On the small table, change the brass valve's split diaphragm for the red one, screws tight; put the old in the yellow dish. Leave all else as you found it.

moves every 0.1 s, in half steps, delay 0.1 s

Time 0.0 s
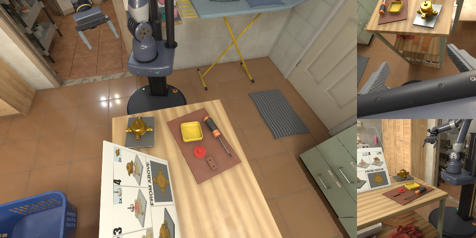C558 R423603408548564440421502439110e461533483

hold
B504498500
B513493500
B526487500
B537481500
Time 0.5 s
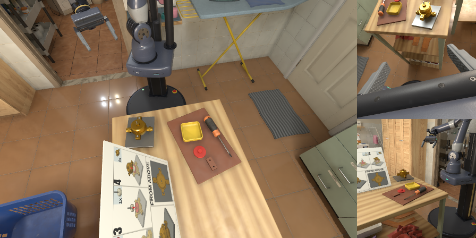C558 R421603405548564440421502439110e460533481

B546476500
B551473501
B552473501
B549475500
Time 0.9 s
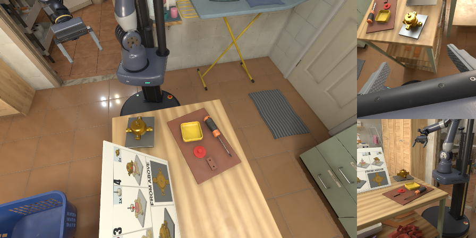C558 R408603385548564440421502439110e449533462

B544477500
B536481500
B524488500
B511495500
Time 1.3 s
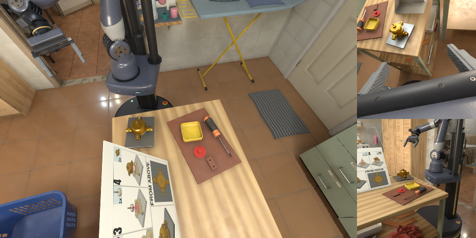C558 R398603367548564440421502439110e438533444

hold
hold
hold
hold
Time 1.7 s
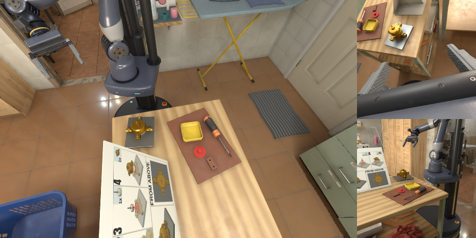C558 R398603366548564440421502439110e436533441

R513504498497486509460
R529508499492468523460
R548512498486448536460
R561516496483432546460
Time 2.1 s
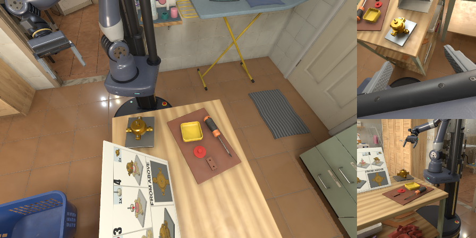C558 R402604366549568446433491427095e437533442

R568520496479422551460
R571520497478416552500
R568520496477414550500
R567520495477412548500
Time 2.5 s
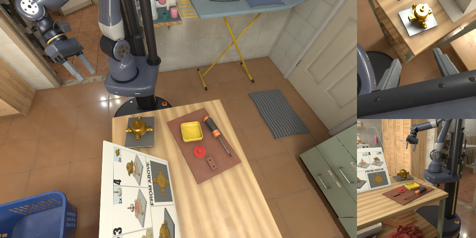C558 R418608365547581465495462408059e436534450

R567518495475410544500
R566516493473410538500
R566516493475408537500
R565518491475408537500
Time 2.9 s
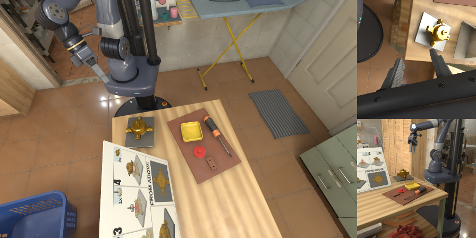C558 R433613363538590478566457438051e428534455

R564518490475408534500
R565518489474408533500
R568516489473406531500
R568516489475406530500
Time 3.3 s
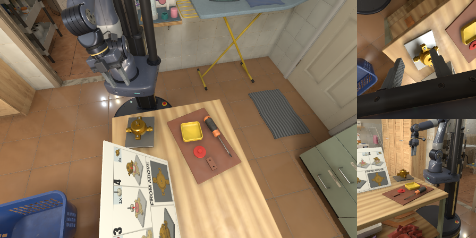C558 R448617361525595483597475507051e420533450

R569516486475406530500
R570516485475406530500
R570516485475406530500
R573516486475406530500
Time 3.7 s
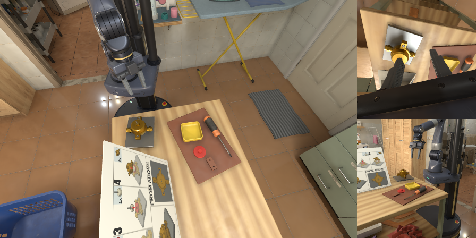C558 R463620358515597479569505572051e418532441

R575516485475406530500
R576516483473406531500
R579516484473406531500
R581516483473408531500
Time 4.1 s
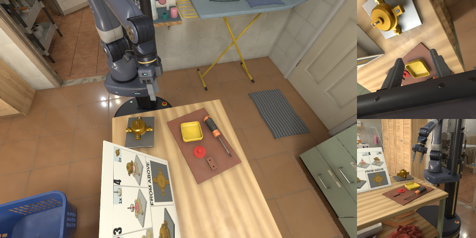C558 R481624354510594469500532595051e424531431

R582516482471408532500
R583516483471408535500
R583514483471410535500
R585516482469410536500
